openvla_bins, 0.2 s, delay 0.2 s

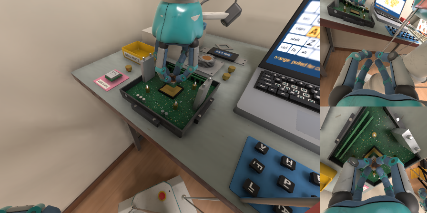R 28 -73 264, 0 64 77, -64 59 -49, 17, tips 0 -14 122, 17 0 122, 0 17 122, -16 0 122. L -126 144 131, 81 -23 53, 41 -42 -81, 13, tips 0 14 123, 13 0 124, 0 -13 124, -13 0 123. Base. Head -21 50. Camera 1064, 0 -64 -77

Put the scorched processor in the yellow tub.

117 103 131 128 141 144 5 128 128 128 128 128 128 128 128 128 128 128 128 128 128 128 128 128 128 27 128 128 128 128 128 128 128 128 128 128 128 128 128 128 128 128 128
